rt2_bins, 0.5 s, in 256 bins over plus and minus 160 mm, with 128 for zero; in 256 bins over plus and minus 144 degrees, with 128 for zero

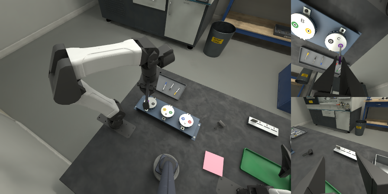R 283 -368 128, 80 53 -27, 58 -80 14, 75. L 219 210 116, 24 8 -97, -29 96 1, 14. Camera -99 36 633, 48 28 -83, 51 -86 0

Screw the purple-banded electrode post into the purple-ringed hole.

0 128 128 128 128 128 128 0 128 129 128 128 127 180 222
